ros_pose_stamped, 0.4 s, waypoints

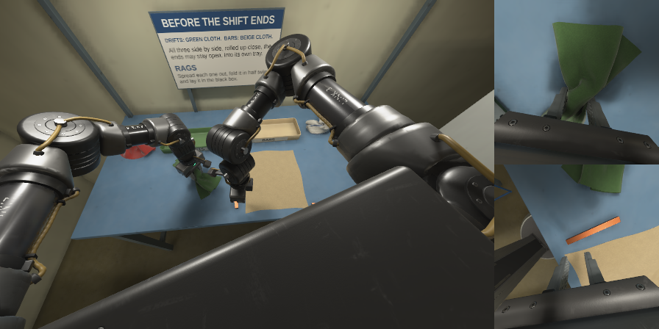R 340 -94 92, 0 0 -100, 90 -44 0, 30. L 541 40 14, 0 0 -100, -55 83 0, 35. Base. Head -23 57. Camera 115 -27 670, 50 -21 -84, -39 -92 0
right_pose: {position: {x: 0.3401, y: -0.0942, z: 0.0919}, orientation: {x: 0.848, y: 0.531, z: 0.001, w: 0.000}}
right_gripper: {position: 0.0298}
left_pose: {position: {x: 0.5413, y: 0.0401, z: 0.0137}, orientation: {x: -0.289, y: 0.957, z: -0.001, w: 0.001}}
left_gripper: {position: 0.0352}
base: {forward: 0.0000, left: 0.0000, turn_left: 0.000}
head: {pan: -0.401, tilt: 1.001}

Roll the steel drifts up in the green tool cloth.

right_pose: {position: {x: 0.3345, y: -0.1091, z: 0.0914}, orientation: {x: 0.834, y: 0.552, z: 0.000, w: 0.000}}
left_pose: {position: {x: 0.5185, y: 0.0498, z: 0.0151}, orientation: {x: -0.377, y: 0.926, z: -0.001, w: 0.001}}
left_gripper: {position: 0.0327}
head: {pan: -0.399, tilt: 1.001}
